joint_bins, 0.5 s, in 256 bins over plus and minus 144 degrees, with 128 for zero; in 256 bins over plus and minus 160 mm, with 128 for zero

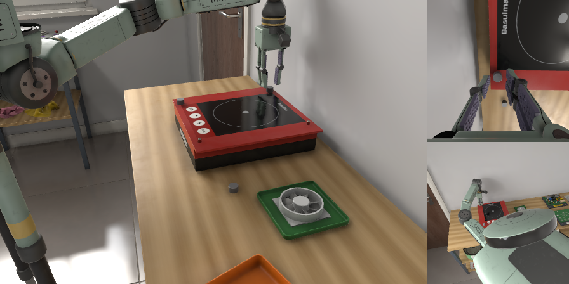R joints -11 104 87 67 78 98 63, 800 -243 105, 0 0 -100, -87 50 0, 33. Torso joints 607. Base. Camera 15 -794 441, 61 62 -50, 70 -72 -3

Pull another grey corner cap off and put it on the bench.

128 127 128 128 128 127 128 63 128 128 128 128
